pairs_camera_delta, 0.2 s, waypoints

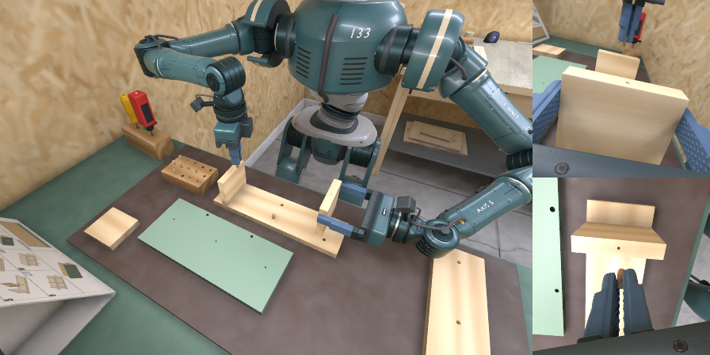R -75 -48 645, 2 71 70, 18 -70 70, 6. L 145 54 572, -88 -31 37, 48 -61 63, 100. Base. Camera 1429, -2 -72 -70

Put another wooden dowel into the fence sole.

R: position x=+55 y=+13 z=-14 rotation rx=-0.4 ry=-3.7 rz=-4.1 grip=-6 | L: position x=+0 y=+0 z=+0 rotation rx=+0.0 ry=+0.0 rz=+0.0 grip=-14 | base forward=+0 left=+0 turn_left=+0.0
